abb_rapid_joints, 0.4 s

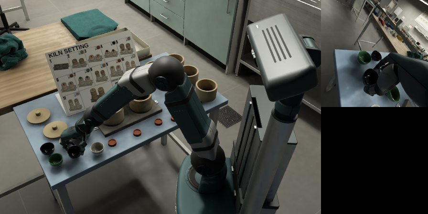R joints 14 19 120 4 0, 572 -109 48, 0 0 -100, 97 -24 0, 32, tips 15 14 124, 15 79 125, 7 43 67. Torso joints 475. Base. Camera 156 680 1006, 7 -75 -66, -100 -9 0
MoveAbsJ [13.7,19.1,119.5,4.1,0.4], vmax, fine, tool0;
g_MoveTo 32.4;
Set_thumb [14.8,13.7,124.0];
Set_index [14.8,79.0,125.3];
Set_middle [6.6,43.2,66.9];
Set_torso [474.7];
Set_base [0.0,0.0,0.0];

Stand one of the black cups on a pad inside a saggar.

MoveAbsJ [16.0,13.3,118.1,11.4,0.2], vmax, fine, tool0;
g_MoveTo 17.6;
Set_thumb [15.3,28.0,122.2];
Set_index [16.1,65.1,123.4];
Set_middle [6.6,44.2,63.3];
